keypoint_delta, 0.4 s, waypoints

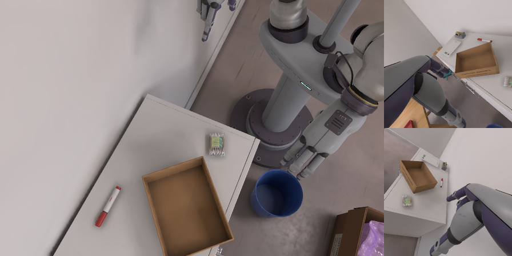R 60 617 570, 0 100 0, -68 0 -74, 72, tips 17 -12 136, 28 115 137, 6 38 100, -11 33 96. L 249 644 224, 0 100 0, 68 0 74, 106, tips 17 12 136, 28 -115 137, 6 -116 138, -18 -116 134. Camera 980, -1 92 39, 100 1 0

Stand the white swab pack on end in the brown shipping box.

R498514484498498491511502518t500511501i499489501m500499499r500497492
